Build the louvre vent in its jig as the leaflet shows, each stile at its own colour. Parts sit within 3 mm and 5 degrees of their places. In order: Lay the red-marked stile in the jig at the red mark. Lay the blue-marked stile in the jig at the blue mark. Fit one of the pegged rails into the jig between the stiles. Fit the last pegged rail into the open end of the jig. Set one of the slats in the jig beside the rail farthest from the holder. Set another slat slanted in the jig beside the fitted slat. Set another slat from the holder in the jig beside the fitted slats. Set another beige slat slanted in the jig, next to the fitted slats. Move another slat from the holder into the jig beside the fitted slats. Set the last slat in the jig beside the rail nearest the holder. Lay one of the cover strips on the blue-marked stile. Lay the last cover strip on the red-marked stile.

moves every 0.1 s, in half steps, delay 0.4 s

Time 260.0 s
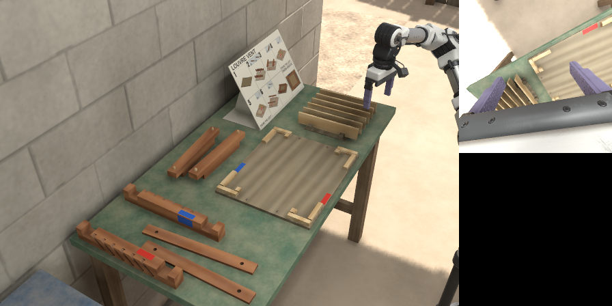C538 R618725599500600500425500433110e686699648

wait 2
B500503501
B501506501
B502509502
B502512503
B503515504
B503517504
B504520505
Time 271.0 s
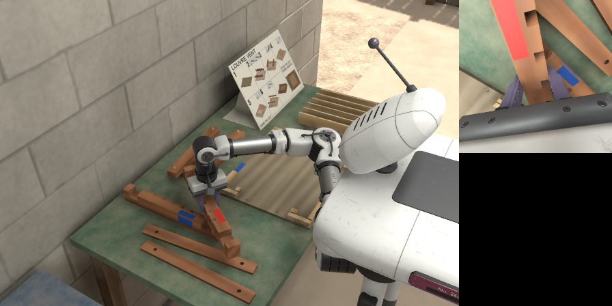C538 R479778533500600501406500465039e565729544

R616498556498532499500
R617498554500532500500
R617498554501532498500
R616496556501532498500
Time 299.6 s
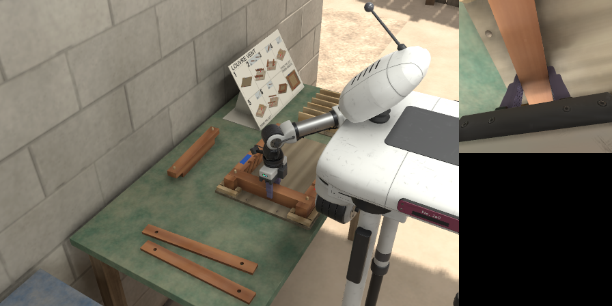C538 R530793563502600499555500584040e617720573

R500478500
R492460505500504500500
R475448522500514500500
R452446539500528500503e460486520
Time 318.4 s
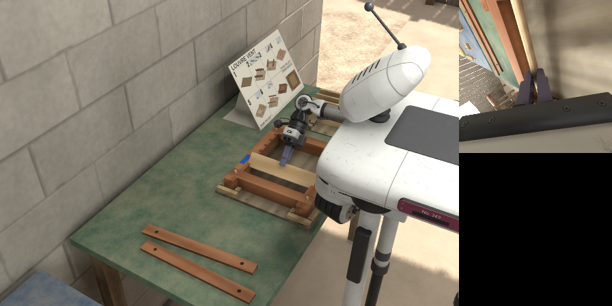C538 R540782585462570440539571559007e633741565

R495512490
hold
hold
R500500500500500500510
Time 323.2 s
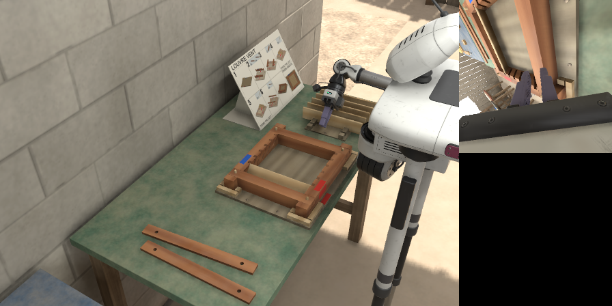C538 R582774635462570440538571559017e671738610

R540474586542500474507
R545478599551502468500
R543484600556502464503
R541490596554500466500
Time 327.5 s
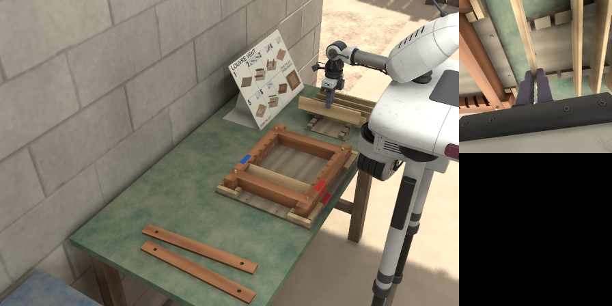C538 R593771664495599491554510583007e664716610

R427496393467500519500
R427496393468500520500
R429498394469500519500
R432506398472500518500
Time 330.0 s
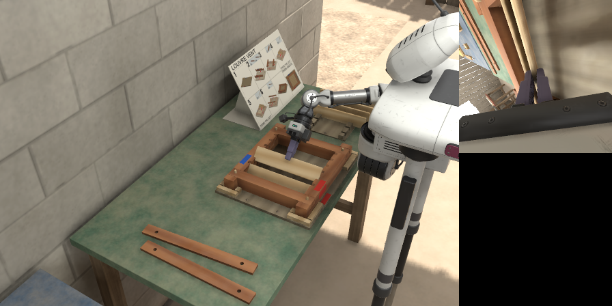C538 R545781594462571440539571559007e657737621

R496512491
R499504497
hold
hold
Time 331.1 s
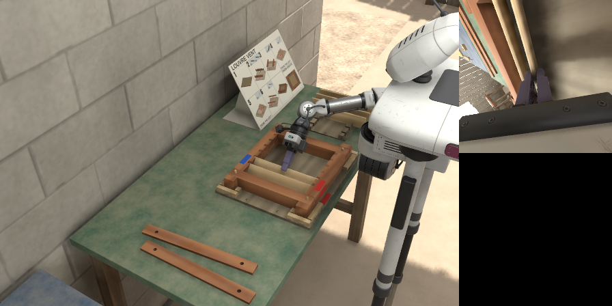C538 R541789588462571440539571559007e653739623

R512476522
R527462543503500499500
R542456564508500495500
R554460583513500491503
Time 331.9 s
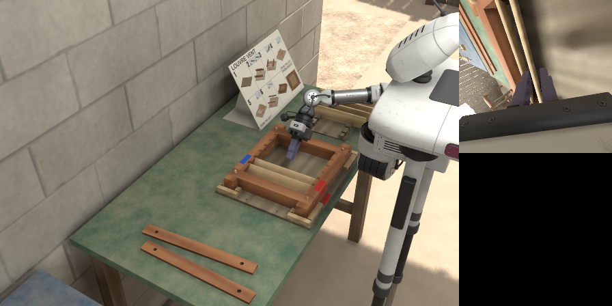C538 R548781598463574443540568562017e658736620

R574482612525500483500
R573482614525500483503
R573482614525500483500
R574482615525500483500
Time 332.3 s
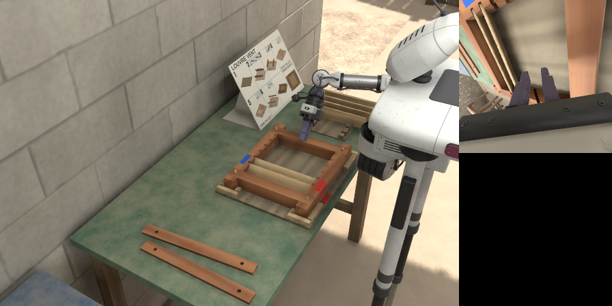C538 R561776617469583453545556569020e664728614

R575482613527500484500
R575482613526498485503
R575480613524498484500
R572484611525500483500
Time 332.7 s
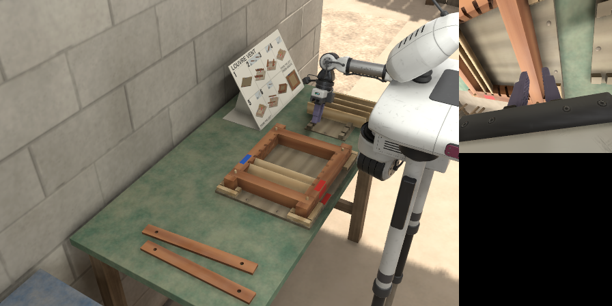C538 R576772640480593468551538577023e665721611

R568490606524500484500
R556500587520500487500
R540516560515500491500
R521520534
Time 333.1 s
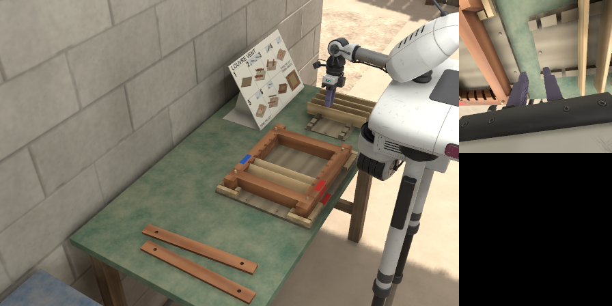C538 R594767666492599486554516583026e664716611

R508514514504500498500
hold
hold
hold
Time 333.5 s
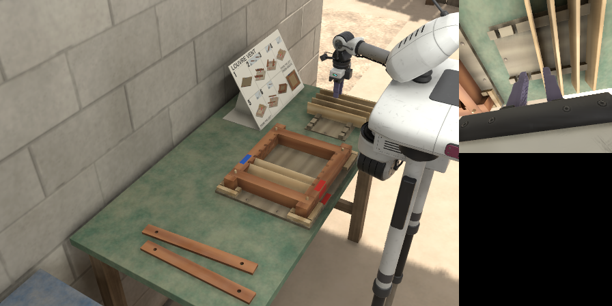C538 R604768680499600498555503584026e661715612

R500516500
R500532500
R500548500
R499556502
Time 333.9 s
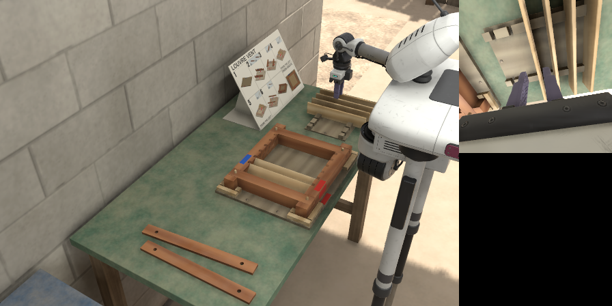C538 R605769682500600499555501584026e661716612

R500560500
R500556500
R500548500
R500534500503500499474
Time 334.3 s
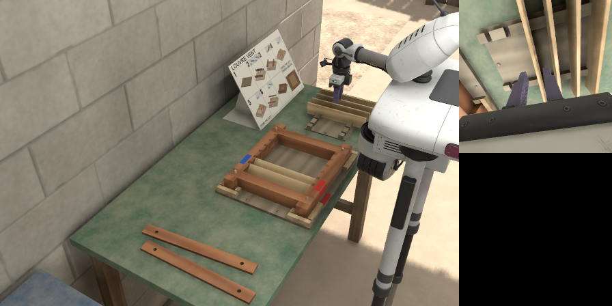C538 R605777682500600499555501584026e662718613

R500518500
R500506500500500500500
hold
hold
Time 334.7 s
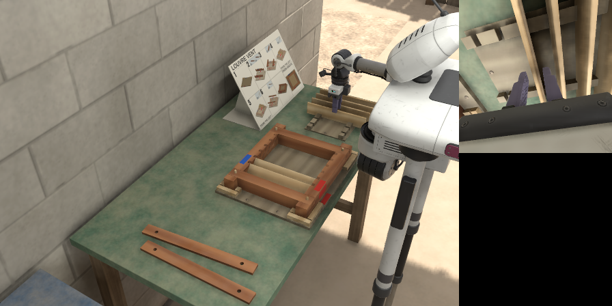C538 R605786682500600499555501584026e663724614

hold
hold
hold
hold
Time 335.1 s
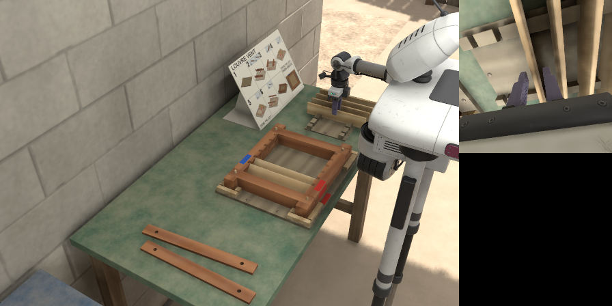C538 R605789682500600500555500584026e663725614

hold
R500496500
R500476500
R498454496499500502500
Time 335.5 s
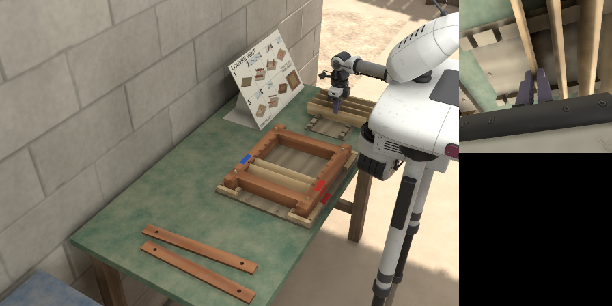C538 R605789682500600500555500584007e663725614

R484436473492500505500
R465434447485500509500
R445450418477500514500
R432470398471500517500e504494493
R425482387468500520500
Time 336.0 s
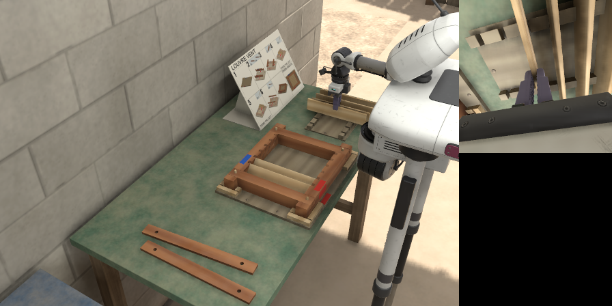C538 R605783681500600499555501584007e663722614

R422486383467500519500
R422488380466500521500
R420490382466500521500
R422488383466500521500
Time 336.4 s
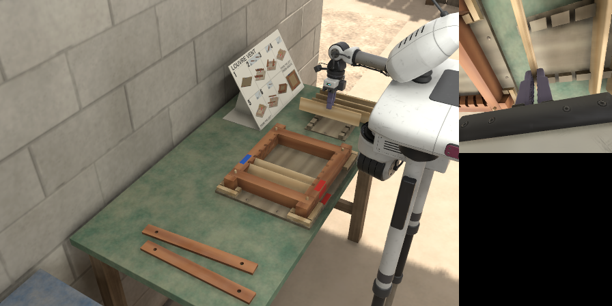C538 R593773664489598483554520582007e664719612

R422486383466500521500
R425490387468500520500
R427496393471500520500e494536513
R438512407476500516500
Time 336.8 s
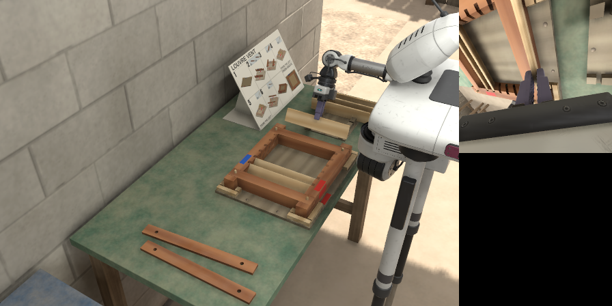C538 R578771643477590464550543575007e665723612

R448526421484500511500
R462534441
R475534461
R488522481
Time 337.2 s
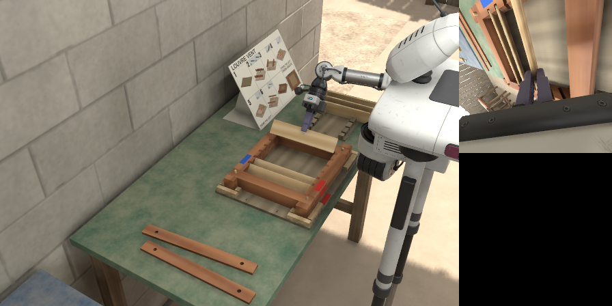C538 R561769618464575444541566563007e665730614

hold
hold
hold
R496506495
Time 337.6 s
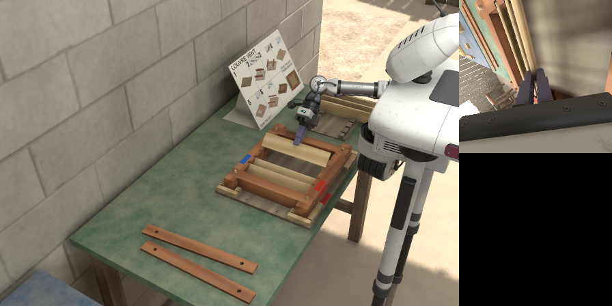C538 R554775607462571441539570559007e663735617

R492512490
R491514487
R491514487
R492516486
R491518485
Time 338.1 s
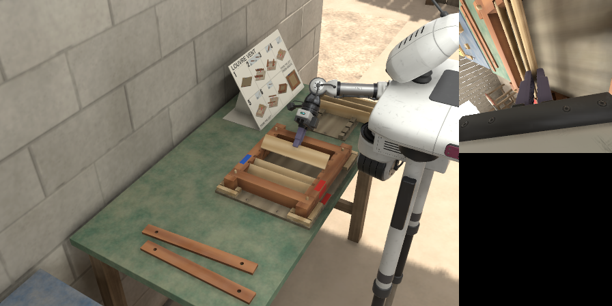C538 R554777606462571441539570559007e663736617

R490522482
R487524480
R487526480
R487526480
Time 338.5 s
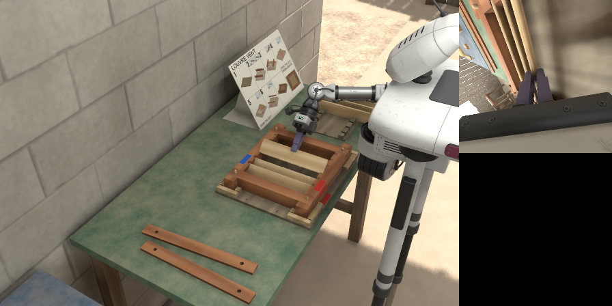C538 R552780604462571441539571559007e662737618

R489524479
R491520485
R494512491
hold
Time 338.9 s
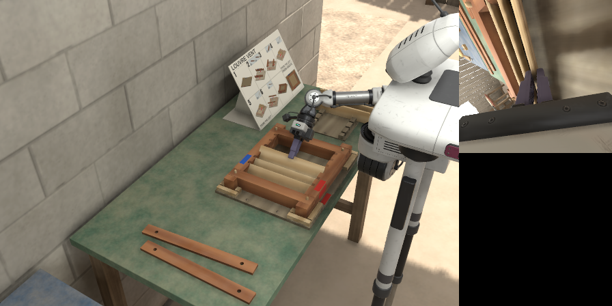C538 R549785599462571441539571559007e660739619

hold
hold
R502500501500500500510
hold
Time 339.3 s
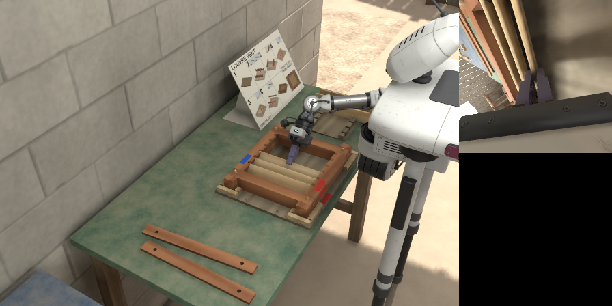C538 R547789596462571441539571559007e658740620

hold
hold
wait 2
R505492508
R513476520
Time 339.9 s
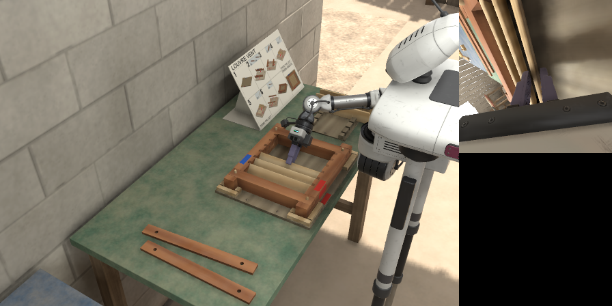C538 R547789596462571441539571559017e659740620

R526462542504500498500
R540456565508500495500
R554458583513500491503
R564468597516500489500
R571476606520500487500
R572482611524500484500
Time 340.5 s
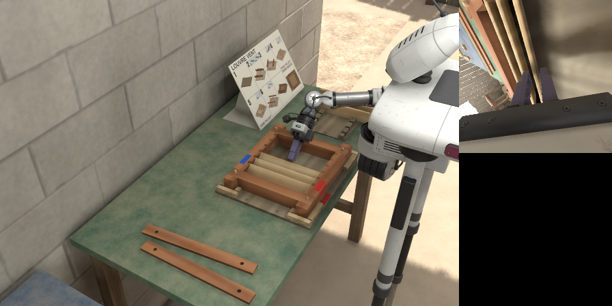C538 R550784601462572441539570560017e661738619

R574482612525498483500
R574482612525498483500
R575482613524500484503
R574482615524500484500e493462493
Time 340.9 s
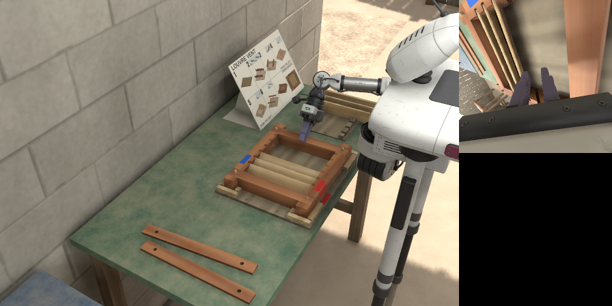C538 R563777620467580450544560567020e665731614

R574480615525500483500
R574480615527500484500
R575480613527500484503
R574480615525500483500
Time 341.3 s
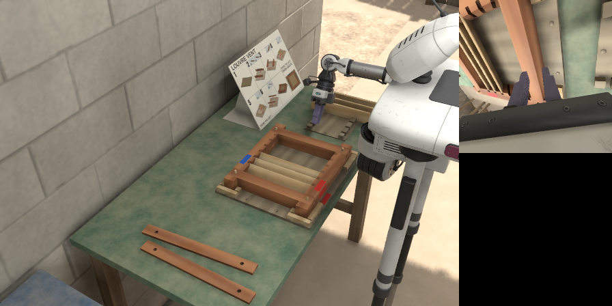C538 R576774640476590463549544575023e665723612

R572484611525500483500
R570490607524500484500
R558502588520500487500
R539516562515498491500
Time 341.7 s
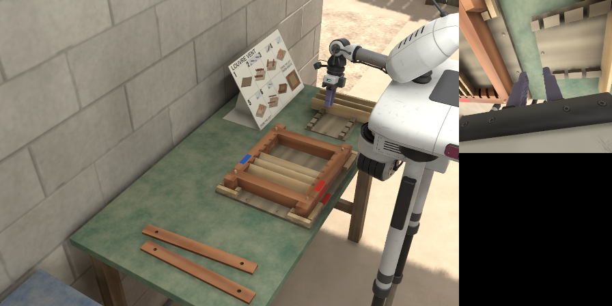C538 R594768666487597481553523581026e663717612

R521520534
R508514514504500498500
hold
hold
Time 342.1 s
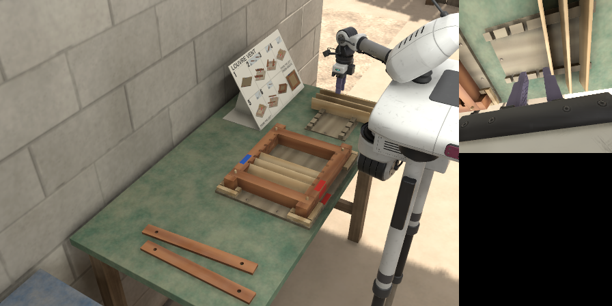C538 R607766685497600494555506583026e658716614

hold
R502514501
R500530500
R500548500
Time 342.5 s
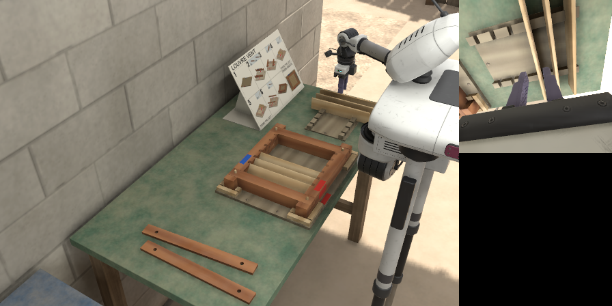C538 R611769691500600499555501584026e658717615

R500556500
R500560500
R500558500
R500548500
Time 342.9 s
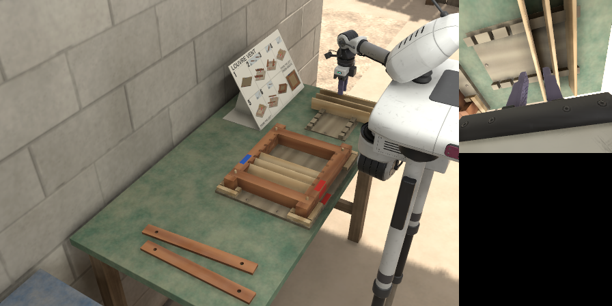C538 R611771691500600499555500584026e658718615

R500534500503500499474
R500518500
R500506500500500500500
hold
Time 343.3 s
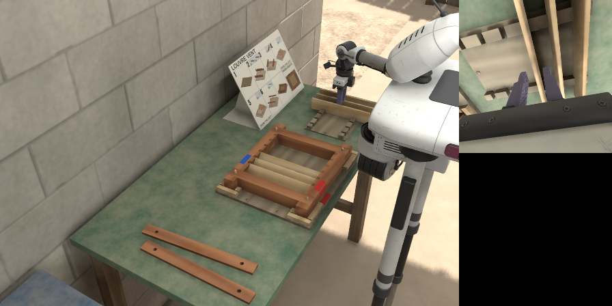C538 R611784691500600499555501584026e660723616

hold
hold
hold
hold
